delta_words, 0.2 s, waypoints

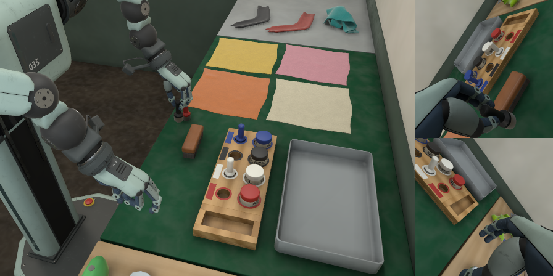R -140 541 429, -1 100 0, 97 1 -24, 55, tips 12 5 104, 20 73 105, 5 74 105, -8 34 55. L -84 570 792, 0 100 0, -90 0 44, 10, tips 13 -27 105, 20 -51 106, 5 -49 106, -8 -35 50. Base. Camera 681, 0 66 75, 100 1 0

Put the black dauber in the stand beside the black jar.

R right 1 down 1 near 1 open 1t500500500i500500500m500500500r500500499 L right 70 near 50 tipaway 0 close 10t501492498i499505499m500504499r500500500 B500500500
